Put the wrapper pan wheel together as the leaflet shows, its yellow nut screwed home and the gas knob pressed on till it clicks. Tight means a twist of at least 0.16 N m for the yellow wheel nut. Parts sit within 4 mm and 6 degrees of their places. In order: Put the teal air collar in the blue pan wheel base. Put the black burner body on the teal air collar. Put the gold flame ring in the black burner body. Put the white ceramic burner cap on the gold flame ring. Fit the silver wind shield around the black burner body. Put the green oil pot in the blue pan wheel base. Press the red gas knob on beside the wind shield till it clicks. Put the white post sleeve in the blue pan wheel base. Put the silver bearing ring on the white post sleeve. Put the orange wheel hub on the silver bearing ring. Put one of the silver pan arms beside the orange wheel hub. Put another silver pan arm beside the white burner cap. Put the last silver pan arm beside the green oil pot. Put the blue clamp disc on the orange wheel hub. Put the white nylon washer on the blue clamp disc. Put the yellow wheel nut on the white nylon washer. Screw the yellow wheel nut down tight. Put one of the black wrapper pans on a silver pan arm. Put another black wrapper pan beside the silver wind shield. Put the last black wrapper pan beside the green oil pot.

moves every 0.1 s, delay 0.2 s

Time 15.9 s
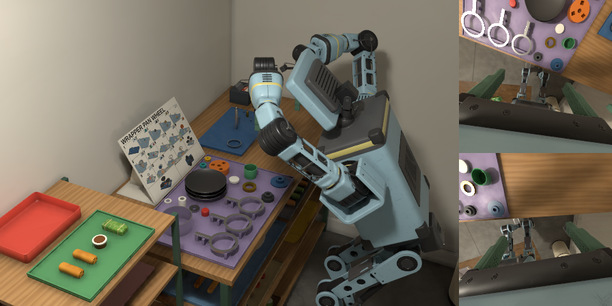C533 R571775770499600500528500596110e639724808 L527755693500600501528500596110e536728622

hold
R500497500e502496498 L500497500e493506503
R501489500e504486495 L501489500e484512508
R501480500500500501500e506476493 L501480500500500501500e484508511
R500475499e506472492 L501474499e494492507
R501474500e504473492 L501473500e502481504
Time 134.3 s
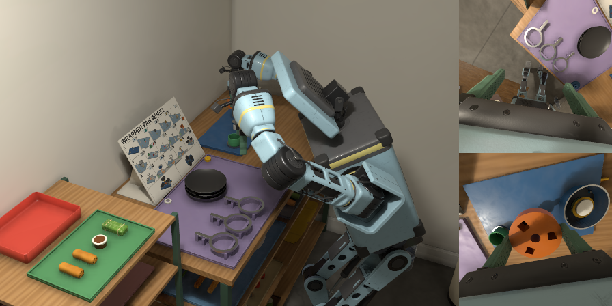C533 R506808835500600500537500593087e574764799 L508739629499600500492500600110e536721567

R501511500
R500512500
R500517500
R500523499
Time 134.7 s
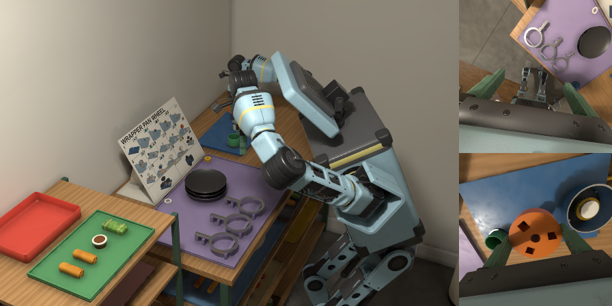C533 R506815835500600500537500593087e575765800 L507739629499600500492500600110e536721567

R500526499
R500525499
R500519499
R500511499
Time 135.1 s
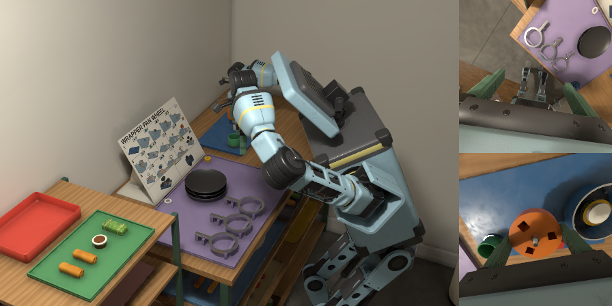C533 R506823835500600500537500593087e575766800 L507739629499600500492500600110e536721567

R500504499
hold
hold
R500499500
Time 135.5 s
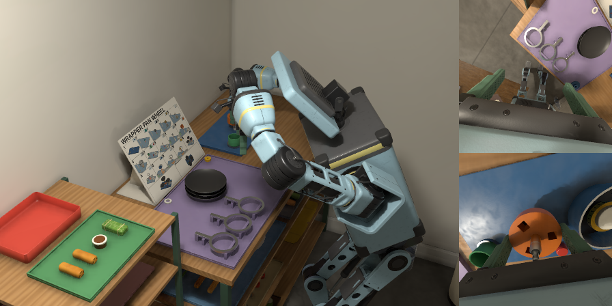C533 R506831835500600500537500593087e574767799 L508739629499600500492500600110e536721567

hold
hold
hold
R500500500500500500512
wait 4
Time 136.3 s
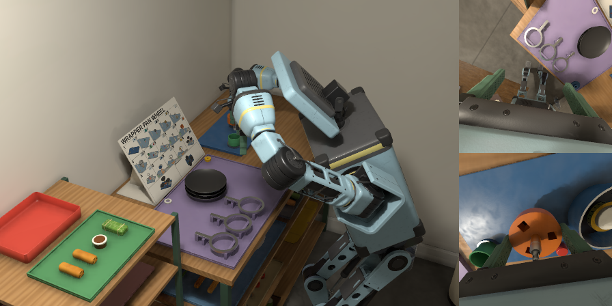C533 R506831835501600500537500593087e574767799 L508739629499600500492500600110e536721567

hold
hold
R500492500
R500482499
R500468499
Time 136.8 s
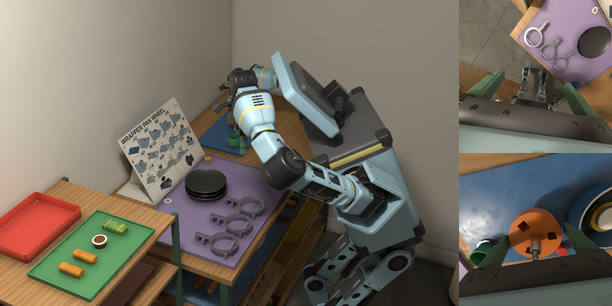C533 R506830835501600500537500593099e574767799 L508739629499600500492500600110e536721567

R500456498500499500500
R498462486500493500500
R495476470500487500500
R493486460500483500500
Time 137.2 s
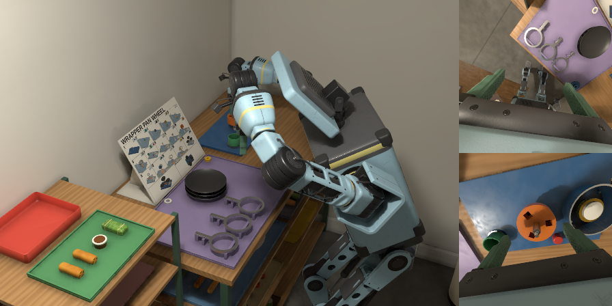C533 R506815834500600500536500593099e575765800 L508739629499600500492500600110e536721567

R492490457500481500497
R492493456499481499500
R492494456499481499497
R492496456499481500500
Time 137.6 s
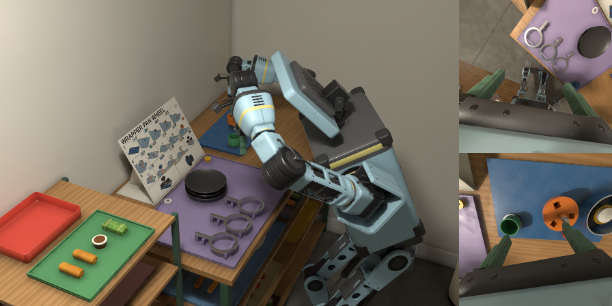C533 R503809817500600501510499599096e578764800 L508739629499600500492500600110e536721567

R493497456500481500494
R492497456500481500500
R492498456499481500493
R492500456499481500500
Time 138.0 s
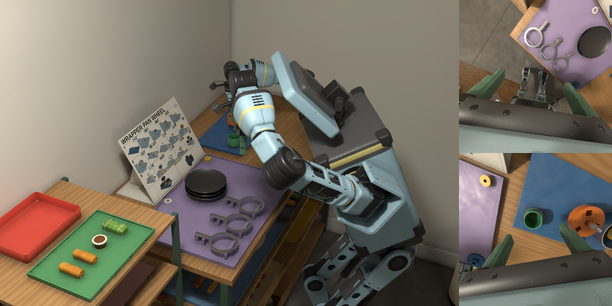C533 R500807797500600501482499598087e577764800 L508739629499600500492500600110e536721567

R492500456500481500494
R492500456500481500500e482499496
R492500456499481499493e480498494
R492499456499481500500
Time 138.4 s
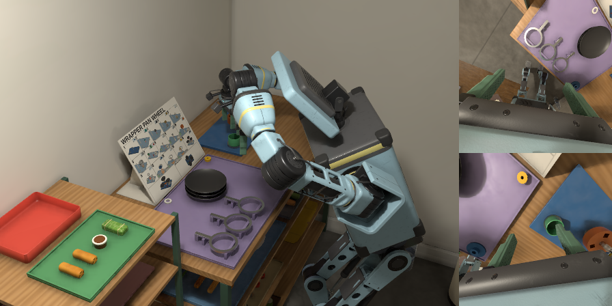C533 R496807778500600501454499589074e571765799 L508739629499600500492500600110e536721567

R492501456500481500495
R492501457500481500500
R492501457500481500495
R492503457500481500500
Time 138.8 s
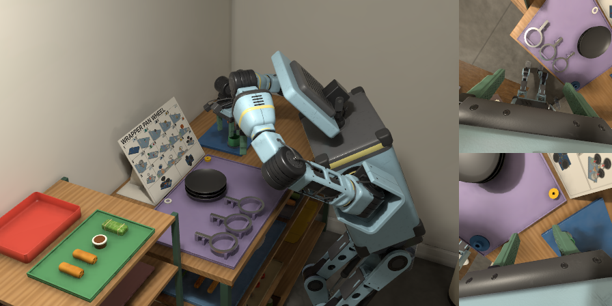C533 R493807758500600501431500572062e561765795 L508739629499600500492500600110e536721567

R492505456499481500497e474500486
R492506457499481500500
R492506457500481500497
R492507456500482500500
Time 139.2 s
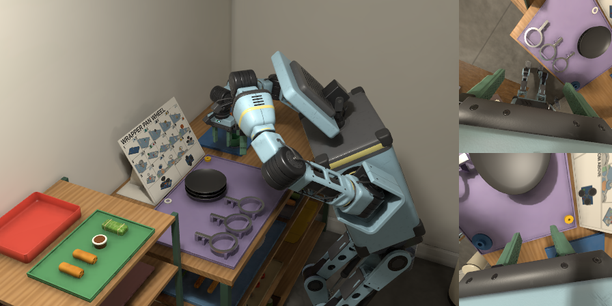C533 R490808742500600500415500552054e550766789 L508739629499600500492500600110e536721567

R492507457500482500500
R492508458500481500500
R492509457500481500495e474502474
R492509457499481500500
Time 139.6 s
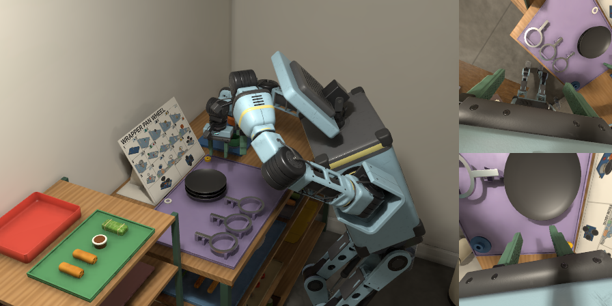C533 R486811720500600501403500522051e537767780 L508739629499600500492500600110e536721567

R492508457499481500500
R492509458500481500500
R492509457500481501496
R492509457500482501500
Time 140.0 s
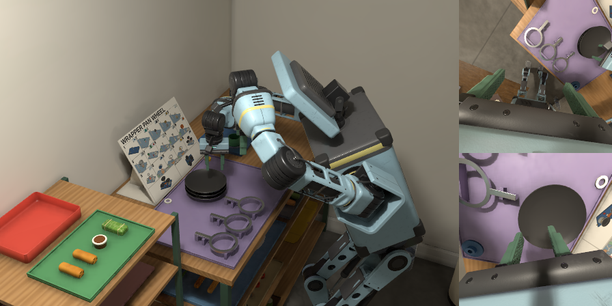C533 R483815701501600500400501493046e526769768 L508739629499600500492500600110e536721567

R492509457500481500497e481501464
R492508457499481500500e483501463
R492508457499481500500e486502463
R492508457500481501500e487502460
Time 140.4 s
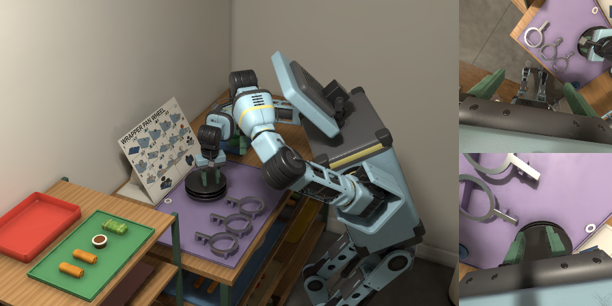C533 R480819685501600501405501469039e517771752 L508739629499600500492500600110e536721567

R492509457500481501495e489502460
R492509457500482500500e492502459
R492508457499482500500
R492508457499481501500
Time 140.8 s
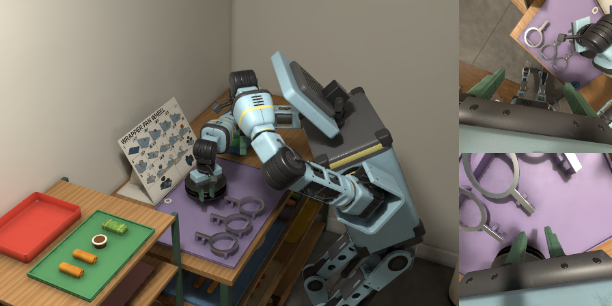C533 R477823666500600501418501443034e512772735 L508739629499600500492500600110e536721567

R492510457500481501495
R492510457500482501500
R492510459500482500500
R494512469499486500500
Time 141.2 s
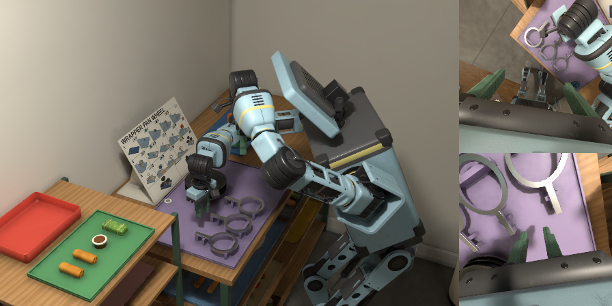C533 R474827645500600501440501420029e510773715 L508739629499600500492500600110e536721567

R496514480499491501500
R497511491
hold
R500500500500500500500
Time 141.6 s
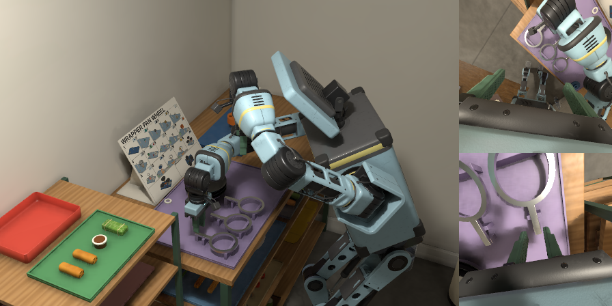C533 R472832632500600500456500410029e513775699 L508739629499600500492500600110e536721567

hold
R500500500
R501504500
R502510500
R502513500
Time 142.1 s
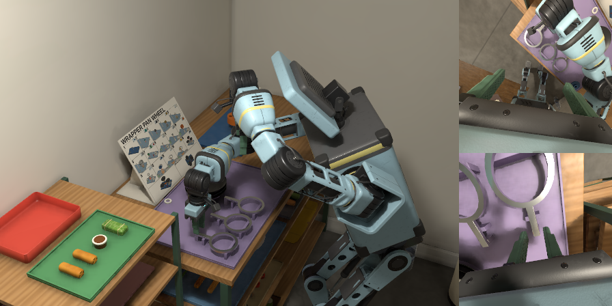C533 R472833632500600500456500410029e513775697 L508739629499600500492500600110e536721567

R501513500
R500509500
hold
hold
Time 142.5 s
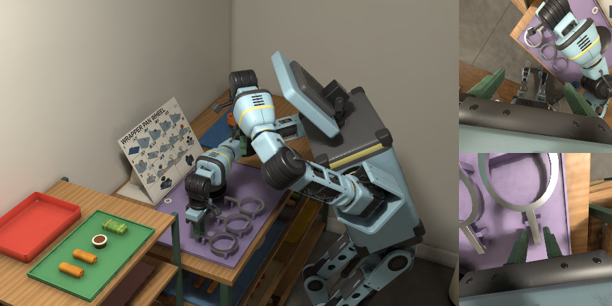C533 R472838632500600500456500410029e513778697 L508739629499600500492500600110e536721567

R500500500500500500471
hold
hold
hold
hold
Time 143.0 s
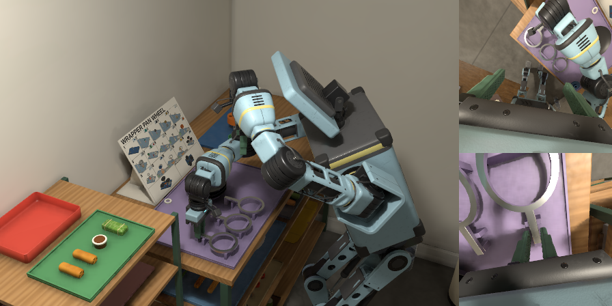C533 R472838632500600500456500410014e513778697 L508739629499600500492500600110e536721567

hold
R500490500e498491501
R500479503500501500500
R502473516500506500500
R505475532500512500500
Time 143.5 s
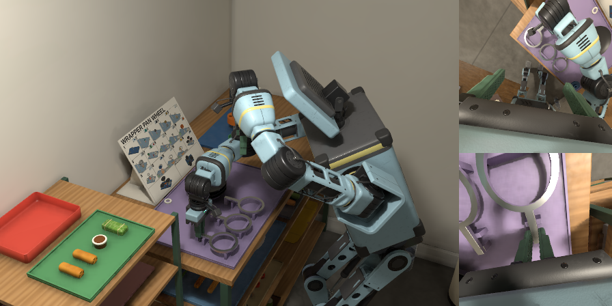C533 R472837632500600500456500410013e513777698 L507739629499600500492500600110e536721567

R506479544500516500500
R507483549500518499500
R507485550500519499500e501494552
R507486550500519499500e504493550
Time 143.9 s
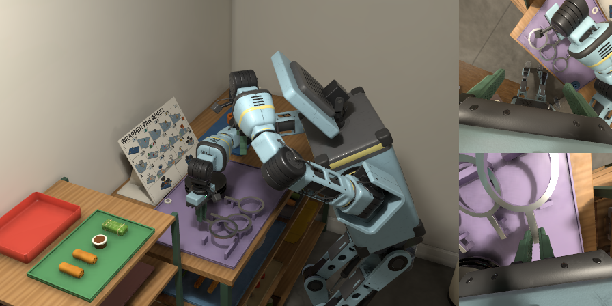C533 R474827644499600500443500418013e510773712 L508739629499600501492499600110e536721567

R507486550500519499500e507494549
R508487550500519499500e510496547
R507486550500520499500e513495545
R507487550500519500500e515495543
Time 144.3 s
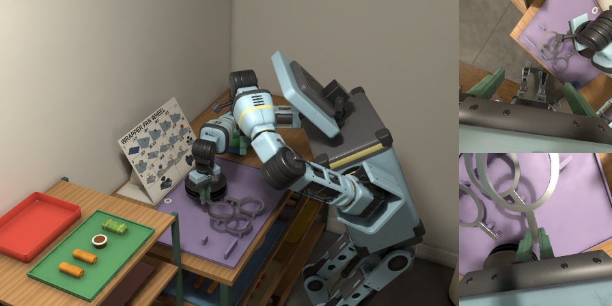C533 R476820666499600500422500437013e511770735 L508739629499600500492499600110e536721567

R507488551500519500500e517496541
R507489551500519499500e520496540
R507490551500519499500e522495538
R507493550500519500500e524497537
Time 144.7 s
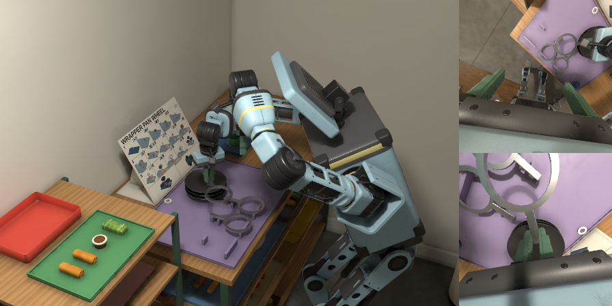C533 R479815688499600500407499462013e518769754 L508739629499600500492499600110e536721567

R507495550500519500500e526498535
R507496551500519499500e528498533
R507498551500519499500
R507501551500518500500
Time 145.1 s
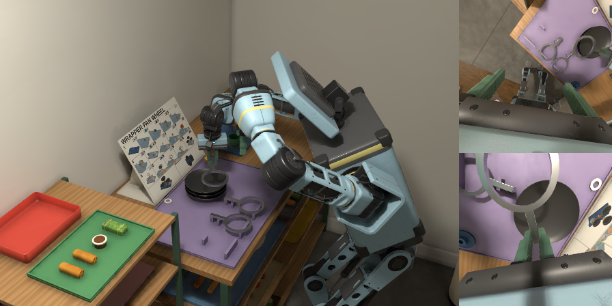C533 R482812710499600500400499491013e528767771 L507739629499600500492499600110e536721567

R507500551500518500500
R507499551500519500500
R507500551501519500500
R507500551501519500500
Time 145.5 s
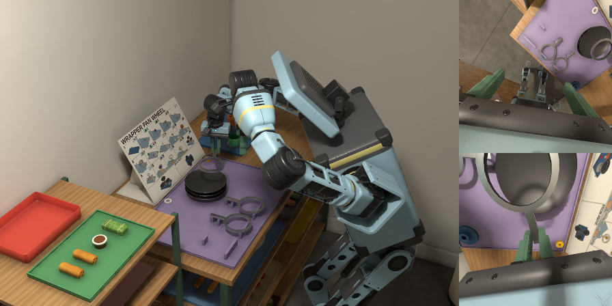C533 R484811733500600500402500519013e542767784 L507739629499600500492499600110e536721567

R506500551500519500500
R506500552500519500500
R507500551500518500500
R507500551500518500500
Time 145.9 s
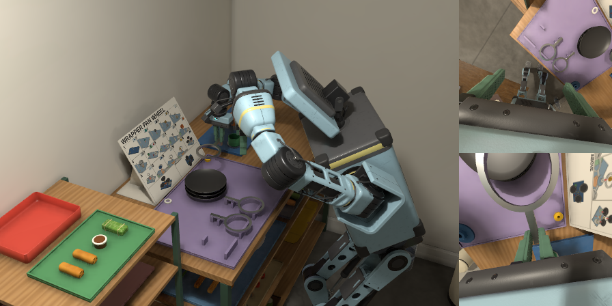C533 R487811755500600501411500547013e554767792 L508739629499600501492499600110e536721567

R507501551500519501500
R507502551500519501500
R506501551500519500500
R506501551500519500500
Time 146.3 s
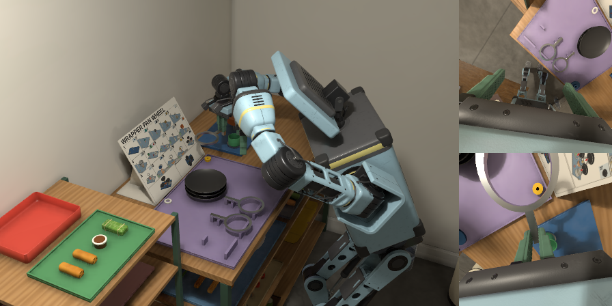C533 R490811775500600501426500567013e564766797 L508739629499600500492499600110e536721567

R506501551501518500500
R507502551501519500500
R507502551500519501500
R506502551501518501500e498496501
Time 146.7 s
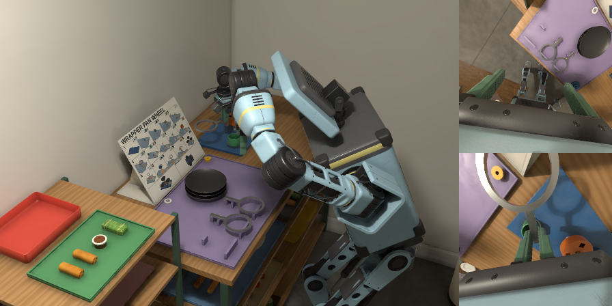C533 R493812801501600501451500587013e569766798 L508739629499600500492499600110e536721567

R506502550501518500500
R505502547501517501500
R504506536500513501500
R502508522501508500500
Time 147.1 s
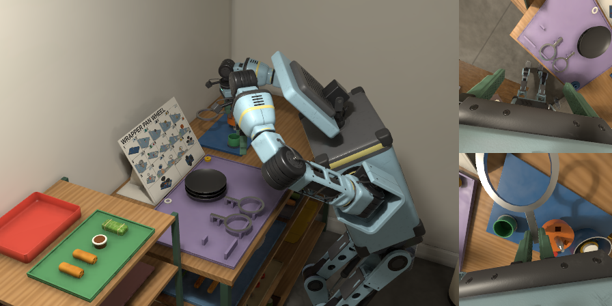C533 R495813823501600501477500597013e568765798 L508739629499600500492499600110e536721567

R501506510501504500500
hold
hold
hold
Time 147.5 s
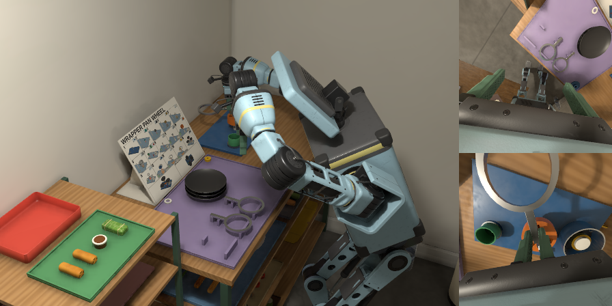C533 R497816834501600501491499600013e564766797 L507739629499600500492500600110e536721567

hold
R499501500
R499504500500500499500
R499505500
R500505500499500499500
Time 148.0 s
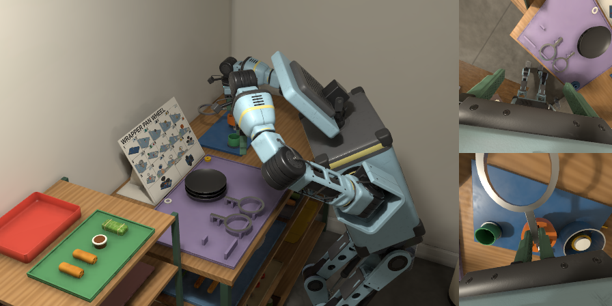C533 R497817834500600501491499600013e565766797 L508739629499600500492500600110e536721567

R500505500
R500505500
R500505500
R500505500
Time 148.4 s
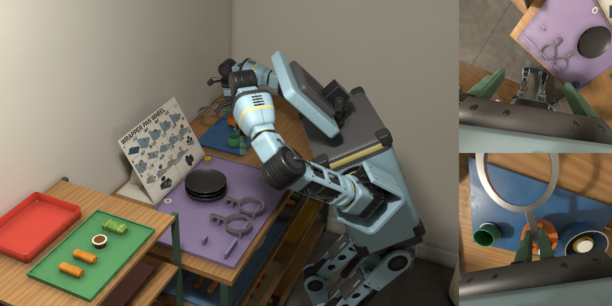C533 R496819834502600500491500600013e563767796 L508739629499600500492500600110e536721567

R501505500
R501506500
R501506500
R501505500
